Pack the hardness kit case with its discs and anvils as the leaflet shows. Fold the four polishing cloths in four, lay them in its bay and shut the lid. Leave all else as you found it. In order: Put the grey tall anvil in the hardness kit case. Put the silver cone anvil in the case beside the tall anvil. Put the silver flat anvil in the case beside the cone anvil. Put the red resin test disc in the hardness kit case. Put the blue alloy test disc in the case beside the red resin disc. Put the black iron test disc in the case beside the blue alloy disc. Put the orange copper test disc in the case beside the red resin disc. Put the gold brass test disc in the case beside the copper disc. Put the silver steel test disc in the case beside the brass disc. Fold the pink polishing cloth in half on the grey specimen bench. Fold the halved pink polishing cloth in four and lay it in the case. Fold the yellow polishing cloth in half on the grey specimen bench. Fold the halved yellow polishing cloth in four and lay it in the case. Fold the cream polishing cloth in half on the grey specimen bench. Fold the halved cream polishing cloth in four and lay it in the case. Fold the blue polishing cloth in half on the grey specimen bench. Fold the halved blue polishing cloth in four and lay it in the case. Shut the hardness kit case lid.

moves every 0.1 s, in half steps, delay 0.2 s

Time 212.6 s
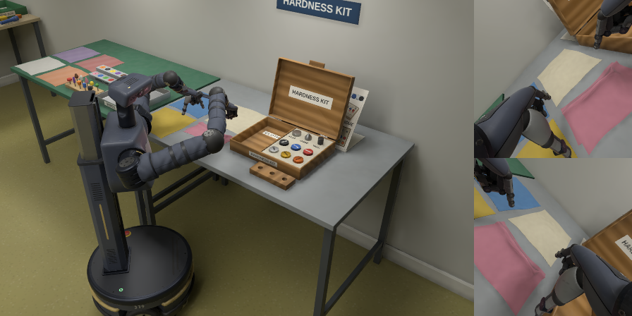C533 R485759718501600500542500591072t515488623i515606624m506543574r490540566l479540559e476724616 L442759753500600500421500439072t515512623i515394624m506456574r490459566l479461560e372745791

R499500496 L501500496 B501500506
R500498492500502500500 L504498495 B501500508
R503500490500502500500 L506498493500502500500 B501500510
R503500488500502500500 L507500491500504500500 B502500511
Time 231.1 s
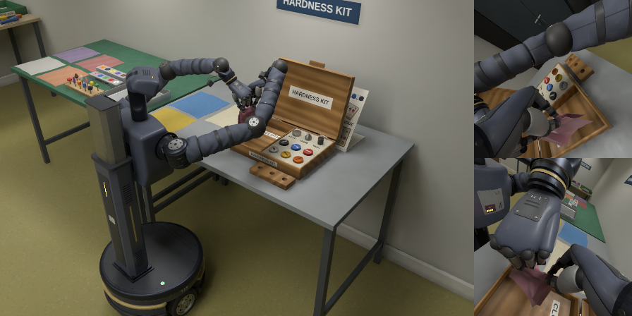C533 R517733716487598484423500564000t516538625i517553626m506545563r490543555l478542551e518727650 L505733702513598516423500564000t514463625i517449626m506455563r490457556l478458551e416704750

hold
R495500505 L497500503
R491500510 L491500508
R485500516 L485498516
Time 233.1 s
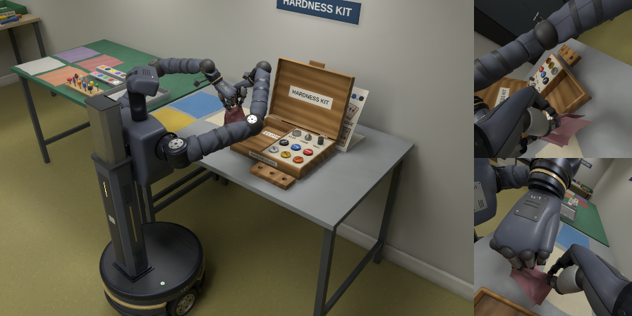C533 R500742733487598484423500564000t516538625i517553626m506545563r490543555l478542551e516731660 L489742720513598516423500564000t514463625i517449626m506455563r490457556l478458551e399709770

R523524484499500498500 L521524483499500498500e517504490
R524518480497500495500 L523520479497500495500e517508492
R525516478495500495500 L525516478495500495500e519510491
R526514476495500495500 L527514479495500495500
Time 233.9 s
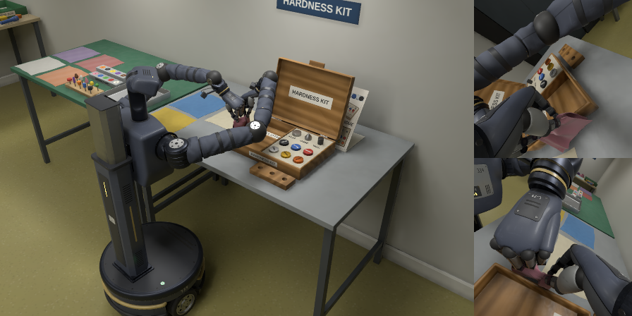C533 R510752726491598480423506564000t516538625i517553626m506545563r490543555l478542551e518734653 L499752712517598512423506564000t514463625i517448626m506455563r490457556l478458551e407714766

R526514476495500496500 L525514478495500495500
R525516478493500494500 L525516478495500495500
R524516480496500493500 L525516478494500492500e515510490
R524518480496500493500 L525518478494500492500e516508488
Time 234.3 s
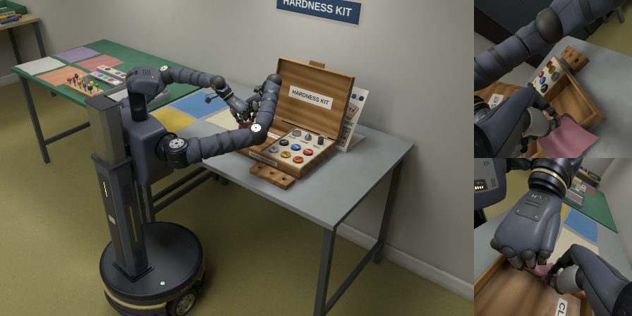C533 R516755721494597477423510563000t516538625i517553626m506545563r490543555l478542551e519736650 L505755707521597510423510563000t514463625i517448626m506455563r490457556l478458551e412717764

R525518478493500494500 L525518478494500492500
R525518478493500494500 L525518478493500494500
R524516480494500492500 L524518480495500495500
R524514482496500493500 L523516479496500493500
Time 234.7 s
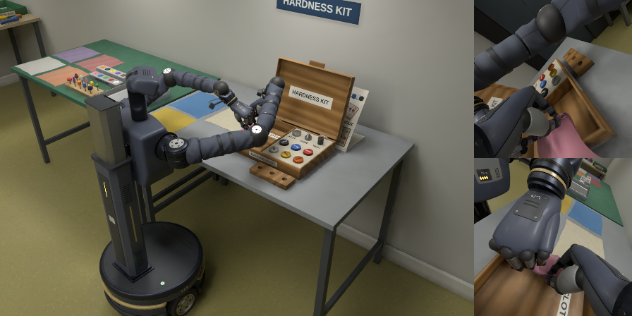C533 R522759716499596473424517563000t516538625i517553626m506545563r490543555l478542551e520736647 L511759702526596506424517563000t514463625i517448626m506455563r490457556l478458551e416719761

R520514483495500495500 L520514483496500493500
R515512485 L514510487
R511508491497500497500 L510508493497500497500
hold
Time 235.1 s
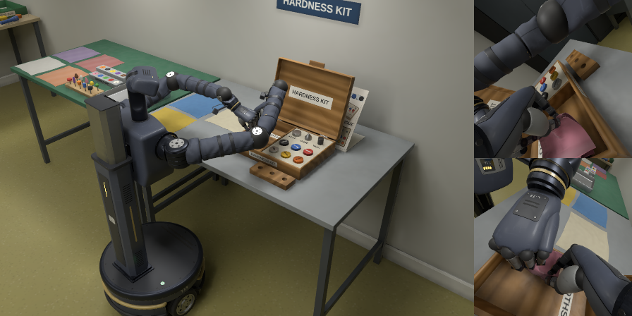C533 R527763712504595470425523562000t516538625i517553626m506545563r490543555l478542551e521737645 L516763698530595502425522562000t514463625i517448626m506455563r490457556l478458551e419723759

hold
hold
hold
R502502499 L503502497
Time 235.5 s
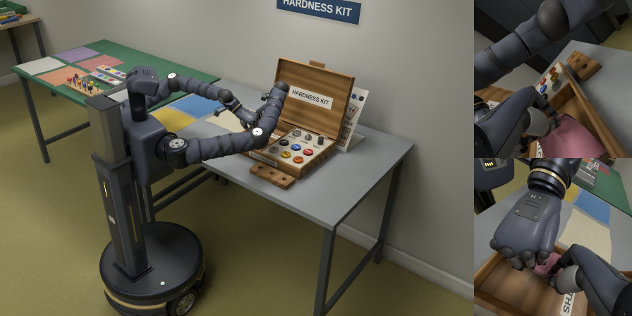C533 R529764711505595468425524562000t516538625i517553626m506545563r490543555l478542551e521737645 L518764697531595501425524562000t514462625i517448626m506455563r490457556l478458551e420724758

R503506497 L505506495
R508512494499500498500 L506512493499500498500
R511516491 L509514492497500495500
R512518489497500497500 L512518489497500497500
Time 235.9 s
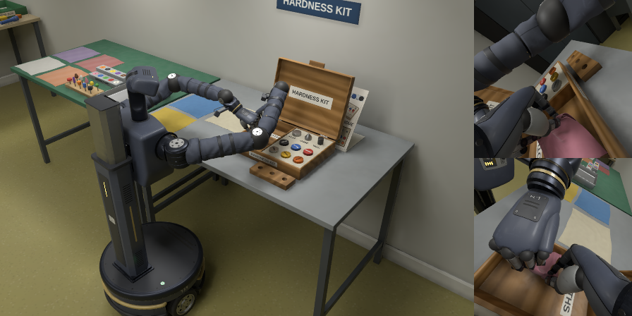C533 R529764710505595468425524562000t516538625i517553626m506545563r490543555l478542551e521738644 L518764696531595501425524562000t514462625i517448626m506455563r490457556l478458551e421724758

R512518489497500495500e502498492 L514518487497500497500
R514518487497500495500 L513520489497500495500e512524495
R514518487497500495500 L512520489497500495500e511530497
R513520489495498496500 L514520487495500495500e509528496
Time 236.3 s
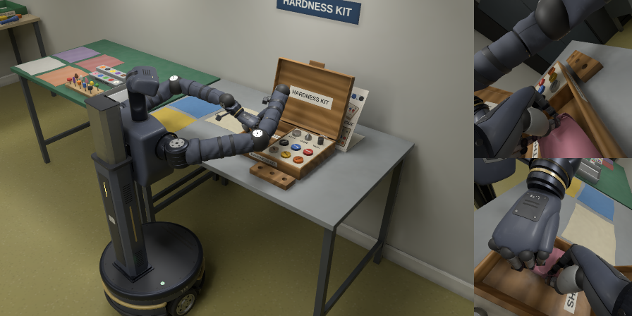C533 R532768708508594467426528561000t516538625i517553626m506545563r490543555l478542551e521739643 L521768694534594499426528561000t514462625i517448626m506455563r490457556l478458551e422727757

R513520489495498496500 L514518487495500495500e510520493
R513520489495500495500 L513518489495500495500e507524496
R512518487495500495500 L513518489495500495500e510530495
R512516489497500495500 L512518489497500495500e507532496
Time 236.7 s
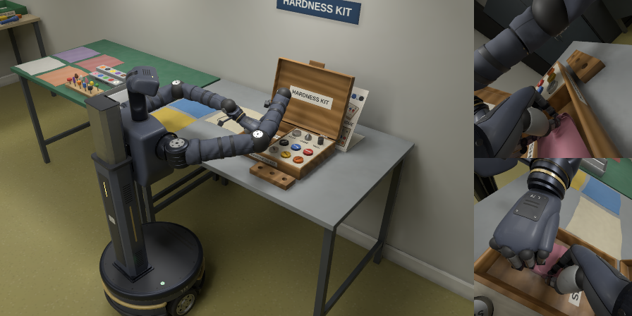C533 R536773705511592463427532560000t516538625i517553626m506545563r490543555l478542551e521740641 L524773691538592496427533560000t514462625i517448626m506455563r490457556l478458551e425734756

R511514491497500495500 L511516491497500495500e507532496
R509512492 L509512492497500497500
R505508495499500498500 L505508495
R503504497
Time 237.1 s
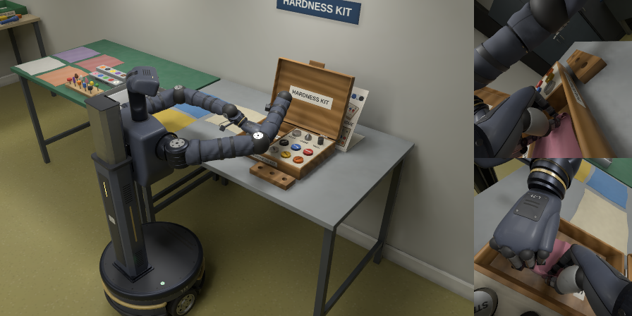C533 R538776703514591462428536559000t516538625i517553626m506545563r490543555l478542551e522740640 L527776689541591494428536560000t514462625i517448626m506455563r490457556l478458551e426739755

hold
hold
hold
Rt502525489i505475488m500500501r500499501 Lt504475489i505525487m500500501l500500501
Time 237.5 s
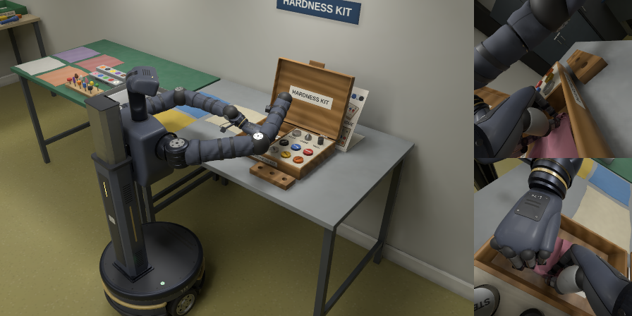C533 R539777702515591461428537559000t516538625i517553626m506545563r490543555l478542551e522741639 L527777688541591493428537559000t514462625i517448626m506455563r490457556l478458551e427741754

Rt500512495i502489495m500499505r500498504l500500502 Lt502488495i501511495m500501505r500502503l501502502
Rt499497498i499509500m500501507r500498507l501498504 L502500501t502503499i499492500m500499507r500501505l501501504
Rt499491500i499512500m500499509r500498508l501497507 Lt502509500i499488499m500501509r500502506l500502504
R499498502t499490500i499513499m500498505r500500504 Lt502511500i499487499m500502505l500501503
Ri498510499m500499504r500500502l500499504 Lt500508501i499492500m500501504r500500502
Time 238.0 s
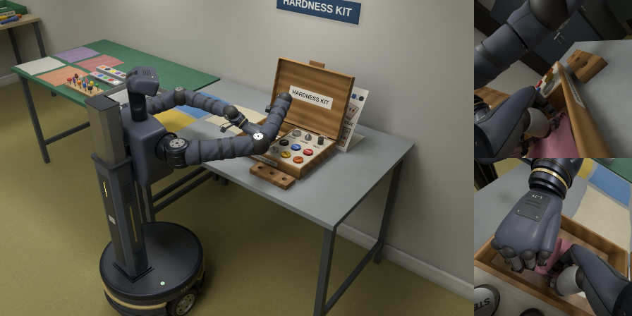C533 R539777702515591461428537559000t516537624i516556625m506545569r490541561l479540554e522741639 L528777689541591493428537559000t514463624i516444625m506455569r490459560l478459554e427741754

Rt500498500i499507499r500500502 Lt500506501i500498501r500500502l501500502
Lr500500502
Rt500505499i500499500 L498500499i500501500r500500502l500500502
R500498500t501511497i501492499m500500498r500500499l500501498 L498498501t500504501r500500502l500500502
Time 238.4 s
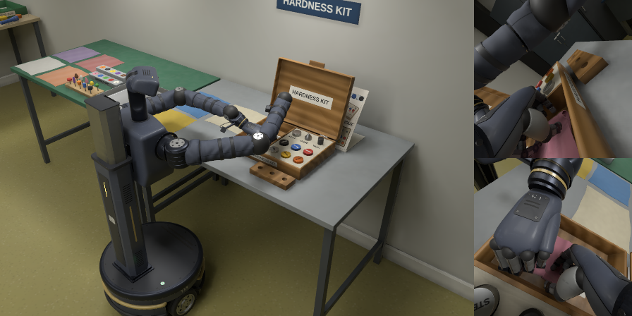C533 R539777702515591461428537559013t515528624i515567624m506544574r490541565l479539559e522741640 L528777688541591493429537559010t515470624i515434626m506456574r490459563l478460557e427741754

R498496501t501518495i502484497m500500497r500500497l501500497
R498496501t502519493i503481494m500500497l501501497 L499496502
R498496501t501511496i502489496m500500497r500500497l501501497
Rt500505499i501495499m500500497r500500497 L499498502t500502500
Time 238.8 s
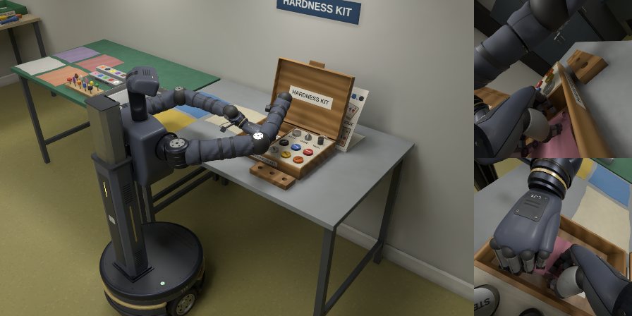C533 R539776702515591461428537559000t516542621i516557623m506544571r490541564l479539557e522741640 L527776688541591493429537559011t515472625i515435625m506456574r490459566l478461559e427740754

Rt500501500i500499500m500500497l500500498 Lt500501500
Rt499499501i499501500m500500497r500500497l500500498 L498498499
Rt499498502i499502501m500500497l500500498 Lt500499500
Rt499497502i499503501r499501498l500501499
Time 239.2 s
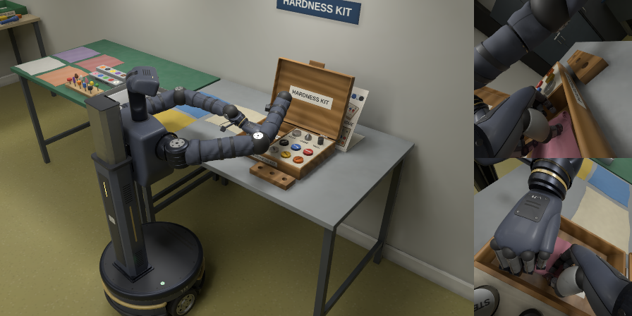C533 R539776703515591461428537559000t516542621i517557623m506544568r490540560l479540554e522740640 L527776689541591493428537559013t515473625i515435625m506456574r490459566l478461559e427740754

Rt500497501m499500500r499501500l500501500 Lt500498500
Ri500501501m500500502r500501502l500500502
Rt500494501i500502501m500500506r500499505l501499505
Rt499491501i499504501m500500505r500499504l500499504
Rm500500503
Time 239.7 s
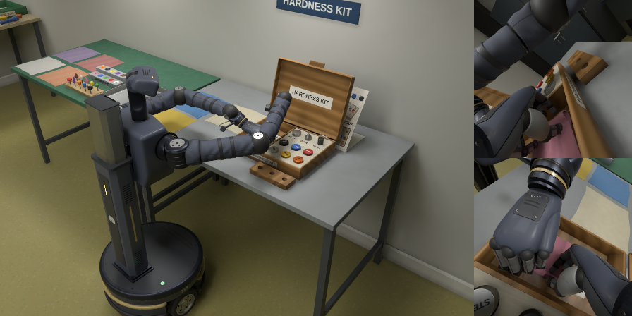C533 R539776703515591461428537559000t515538623i516561624m506544566r490541559l478541553e522740640 L527776689541591493428537559011t515472625i515435625m506456574r490459566l478461559e427740755

Rt500495500m500500502r500500502l500500502
Rm500500502r500500502
Rm500500502r500500502
Rm500500502
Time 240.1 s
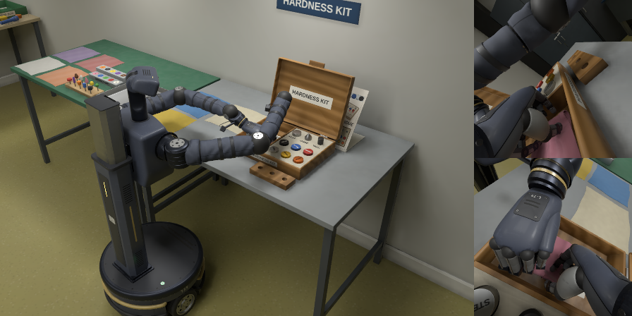C533 R539776703515591461428537559010t514529624i515564625m506544571r490540564l478540558e522740640 L527776689541591493428537559011t515471625i515435625m506456574r490459566l478461559e427740755

Rt500499500i500501500r500500501l500499501
R500494500t500496500i500504500 L499494502t500504500i500496500
R498488501501500502500 L499488502501500502500
R497478503503500505500 L498476501503500505500
R497468503505500505500 L496466501507500506500
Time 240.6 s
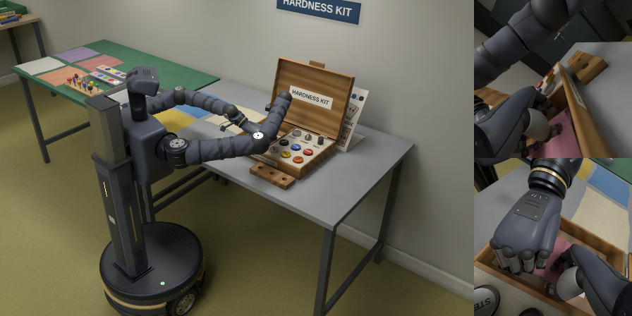C533 R539775703515591461428537559014t515527624i515567625m506544574r490540566l478539560e522740640 L527775689541591493428537559014t515473625i516433625m506456574r490459566l478461559e427740755

R495460503506500508500 L493460504509500507500
R491458504508500509500 L488456505508500509500
R487458509509500511500 L483456510509500511500
R484460512511500513500 L476460512511500513500
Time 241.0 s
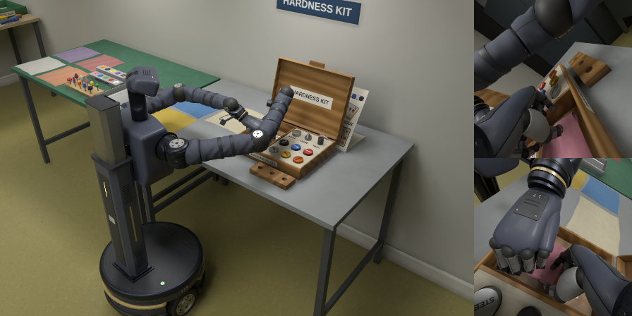C533 R537767704509593466426530561016t515525624i515568625m506544574r490540566l478539560e521738641 L526767690536593498426529561017t515475625i516431625m506456574r490459566l478461559e427734753

R479462515511500513500 L471464513511500513500
R477464516511500513500 L469466514511500513500e490458497
R477466516511500513500 L467468513513500514500e487452494
R477468516511500513500e499490504 L467468513513500514500e486448492
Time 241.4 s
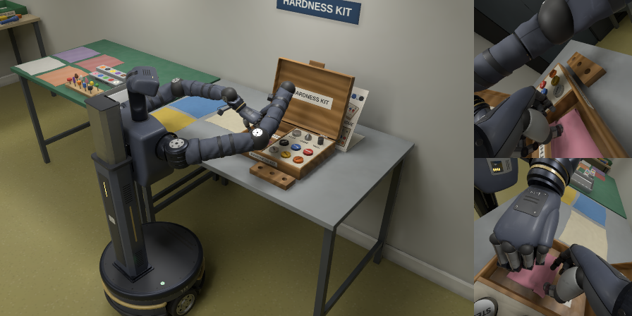C533 R533760706501596472424519562016t515525624i515568625m506544574r490540566l478539560e521737642 L520760692527596505424519563017t515475625i516431625m506456574r490459566l478461559e426728752

R477470516511500513500 L470468512511500513500e486454492
R479472515511500512500 L473470513509500513500e487466494
R484478512508502509500 L478478510507500510500
R489484509504502507500 L485484508505500505500
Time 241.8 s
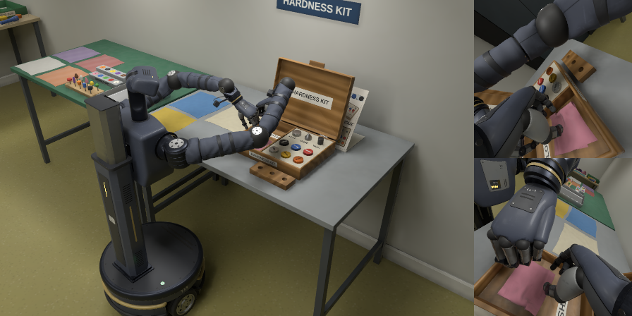C533 R528753710491598480423506563016t515525624i515568625m506544574r490540566l478539560e520735643 L513753696518598513423505564017t515475625i516431625m506456574r490459566l478461559e423717751

R492490506503500505500 L491490504503500503500
hold
L500500500
hold
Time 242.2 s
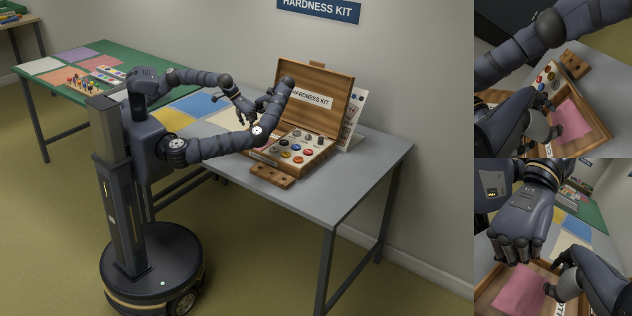C533 R526750712487598484423500564016t515525624i515568625m506544574r490540566l478539560e520735644 L510750697514598516423500564017t515475625i516431625m506456574r490459566l478461559e421714751

Rt500499501i500501500
R498498501t500497501i500504500 L493500504500498500500t500503500i500497500
R493498502t500497500 L482500512499496502500
R486498506502502501500i500502500 L465498521498494501500
R481498509 L449498531498492501500
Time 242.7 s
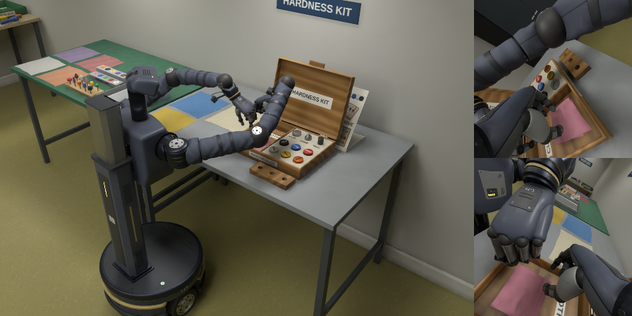C533 R525750712487598484423500564019t515523625i515571625m506544574r490540566l478539560e520735644 L509750698513598516422500563019t515477625i516430625m506456574r490459566l478461559e421714751

R478496512501504498500 L437496538498490501500e446482551
R475494516501504498500 L430496542498490501500e437480553
R473494515502504499500 L425498543498490501500e435486552
R473496515502504499500 L425498545497488503500e434490550
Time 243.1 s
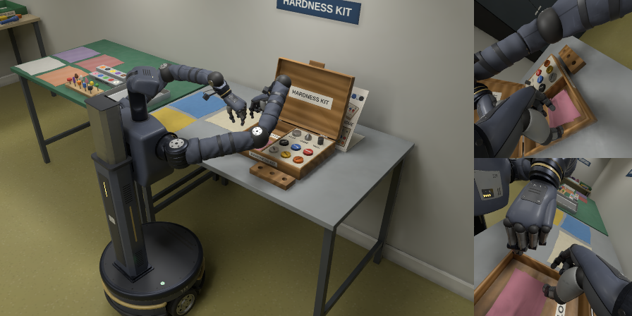C533 R521749714487598485425500566021t515522624i515572625m506544574r490540566l478539560e521735643 L497749705511598515419500558021t515478625i516428625m506456574r490459566l478461559e412711760

R473496513 L427498546497488503500e433492545
R471496513500504500500 L427498546497488503500e430496542
R466498515502504499500 L427498546497488503500e428500540
R462498516502504499500 L427498546499490502500e427502537
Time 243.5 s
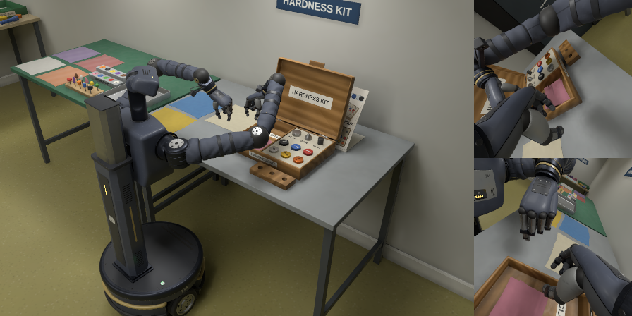C533 R515748718487598486426500567021t515522624i515572625m506544574r490540566l478539560e521735643 L481749714509599514414501551021t515478625i516428625m506456574r490459566l478461559e397709771

R458500515500504500500 L429500546499490502500e424506534
R456502516500504500500 L428502548497490503500e422510532
R451502517502512499500 L428504548497486503500e420510527
R447502518503522497500 L428504548496478501500e415508520
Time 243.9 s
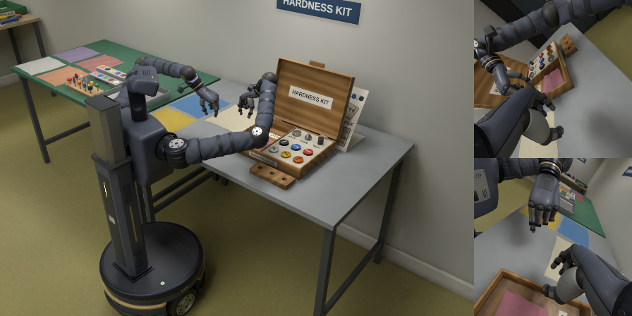C533 R507748721488598487428500570021t515522624i515572625m506544574r490540566l478539560e521735643 L465749724507599513410501543021t515478625i516428625m506456574r490459566l478461559e381709779

R443504517502528494500 L429504546496474501500
R439504516502528494500 L428502548496474501500
R436506519504528495500 L429504551496476501500
R434506521504528495500e497482495 L429504551496476501500
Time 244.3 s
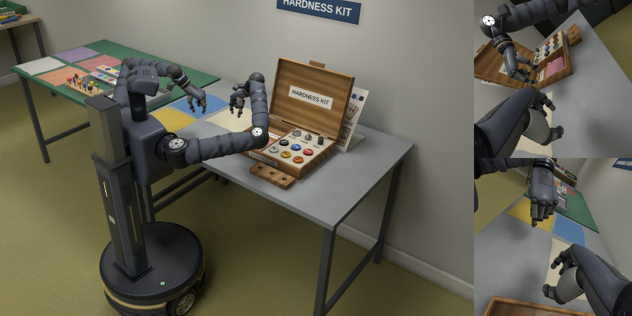C533 R495749725489599490441502581021t515522624i515572625m506544574r490540566l478539560e521735641 L449750735505599511404502528021t515478625i516428625m506456574r490459566l478461559e362712784

R432506520504528495500e496476501 L430506549496476501500
R430506518504526495500e493474509 L430506549495476503500
R430508520501526496500 L430506549495476503500
R431508522501526496500 L429506551498476501500
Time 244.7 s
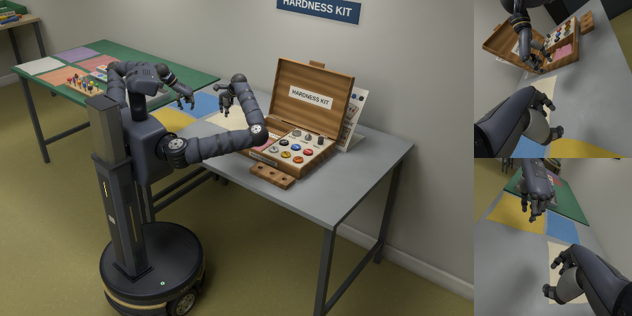C533 R480751729492600495459502591021t515522624i515572625m506544574r490540566l478539560e520731640 L433751745503600508401503510021t515478625i516428625m506456574r490459566l478461559e342718785

R429506521504528495500 L429506551498476501500
R428506519504528495500 L429508551496476501500
R430510520501528496500 L432508549496476501500
R432512520501530496500 L434510548496474501500
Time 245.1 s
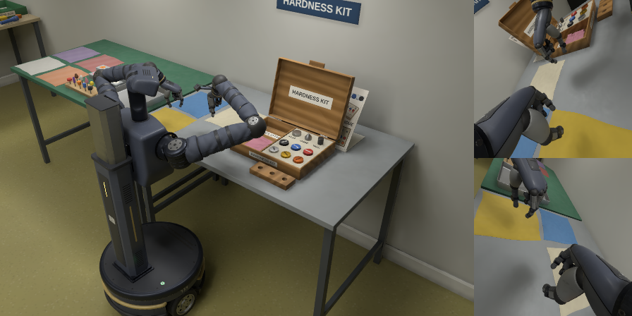C533 R465752734495600498478501598021t515522624i515572625m506544574r490540566l478539560e518725646 L417753756502600505400502491021t515478625i516428625m506456574r490459566l478461559e323727782

R436512519504532495500 L437510545496472501500
R439512518504530495500e460450553 L440510541496474501500
R436516519501528496500 L440514541498476501500
R431520524501526498500 L437520546498480501500
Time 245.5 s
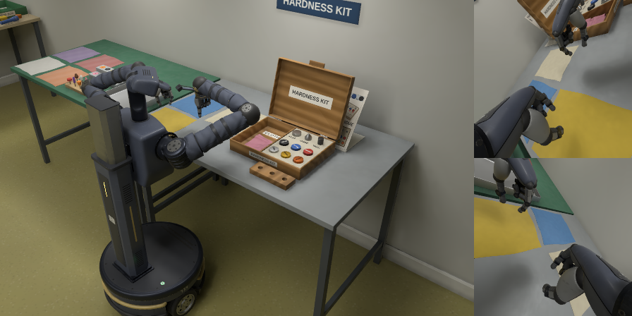C533 R451755738499600500500500600021t515522624i515572625m506544574r490540566l478539560e512716657 L403755766501600501404501471021t515478625i516428625m506456574r490459566l478461559e308738775

R430528526500526500500 L439528547500482500500
R432536526500528500500 L444536542500480500500e459548453
R435540525500530500500 L452540536502478501500e466544457
R441542523500530500500 L460542532502478501500e474540461
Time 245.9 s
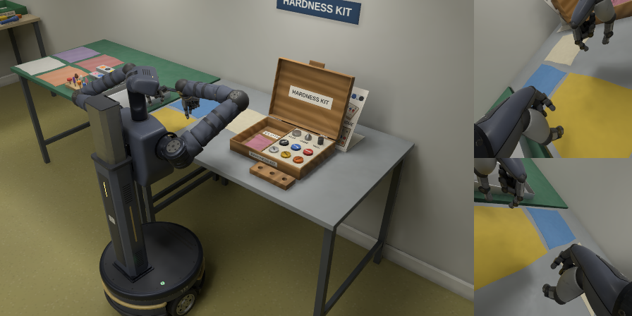C533 R436760743500600500520500598021t515522624i515572625m506544574r490540566l478539560e500708671 L390760776501600500410501457021t515478625i516428625m506456574r490459566l478461559e297747765

R451540519502528501500 L466540526500480500500e476528462
R460538516502524501500 L471538521500482500500e479522465
R472538511500518500500 L481538515502488501500e484518470
R483542508500510500500e483534537 L490542507502494501500
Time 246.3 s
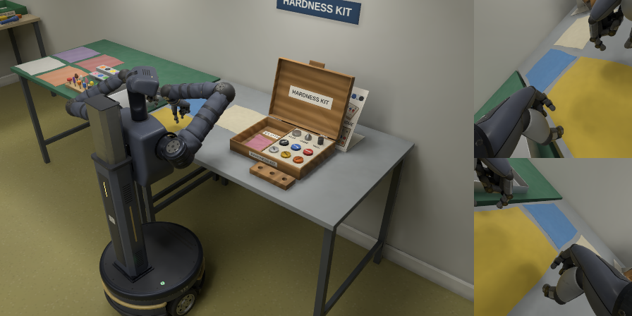C533 R424769748500600501541499591021t515522624i515572625m506544574r490540566l478539560e486705686 L381769782501600500418501443021t515478625i516428625m506456574r490459566l478461559e290756756

R493538504500506500500e502548530 L495536503
R498528499e505540520 L499528502500498500500
R501516498e504522509 L500516500
hold
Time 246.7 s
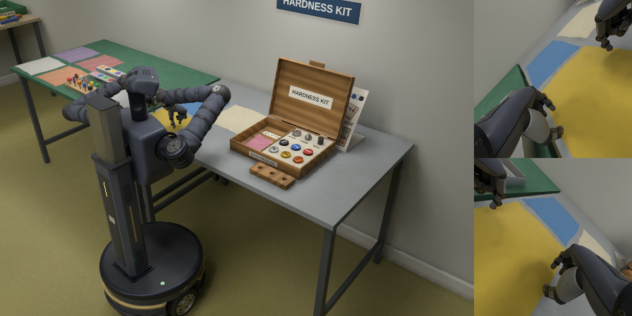C533 R420777749500600500548500588021t515522624i515572625m506544574r490540566l478539560e481711694 L378777784501600501420501440021t515478625i516428625m506456574r490459566l478461559e287760750

hold
R500500500
L502500501
R500502500 L500502500
R500504500 L500506500
R500506500 L500506500
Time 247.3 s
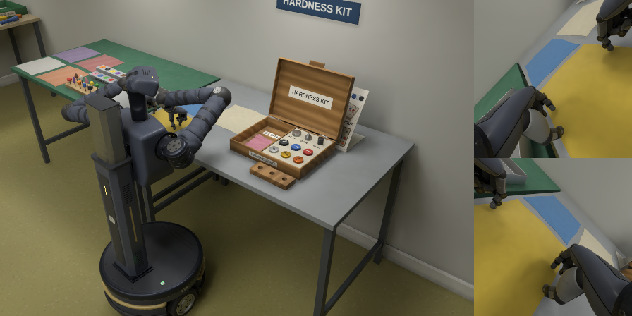C533 R420779749500600500548499588021t515522624i515572625m506544574r490540566l478539560e481714695 L379779784501600501421501439021t515478625i516428625m506456574r490459566l478461559e286760749

R500506500e503512505 L500506500
R500506500e504520507 L501506498
R500506500e507522506 L501504498
Re505520505 L500504500
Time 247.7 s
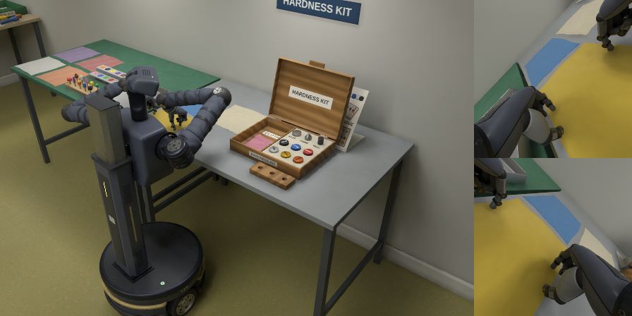C533 R420780749500600500548499588021t515522624i515572625m506544574r490540566l478539560e481715696 L378780784501600501421501439021t515478625i516428625m506456574r490459566l478461559e286760749

hold
hold
Rt501504500i500496500 Lt500494500i499504500
Ri500495500 Li499505500
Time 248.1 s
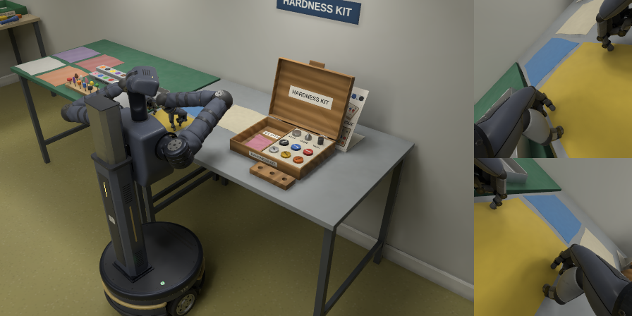C533 R420780749500600500548500588021t515522624i515572625m506544574r490540566l478539560e482719697 L379780784501600501421501439021t515478625i516428625m506456574r490459566l478461559e286760749

Rt501505500i500495500 Lt501493500i500505500
Rt500504500i500495500 Lt500494500i500506500
Ri500494500 Lt500494500i500506500
Rt500503500i500494500 Lt500495500i500506500
